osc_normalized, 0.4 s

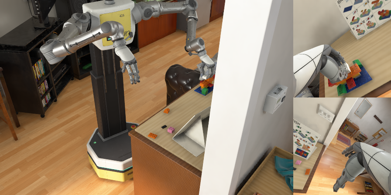R 660 -199 456, 0 0 -100, 100 0 0, 104, tips 9 -10 133, 25 112 135, 7 113 135, -11 113 131. L 475 504 134, -1 0 -100, -97 -24 1, 25, tips 15 -28 134, 26 -70 135, 7 -70 135, -11 -47 60. Base. Camera 1773 -792 1187, -70 43 -57, 53 85 -2

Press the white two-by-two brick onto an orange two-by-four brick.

[0.000, 0.000, 0.000, 0.000, 0.000, 0.000, -1.00, 0.000, 0.000, 0.000, 0.000, 0.000, 0.000, 0.000, 0.000, 0.000, 0.000, 0.000, 0.000, 0.001, 0.000, -0.015, 0.000, 0.000, 0.000, 0.79, 0.000, 0.000, 0.000, 0.000, 0.000, 0.000, -0.007, -0.004, 0.001, 0.000, 0.000, 0.000, 0.000, 0.000, 0.000]
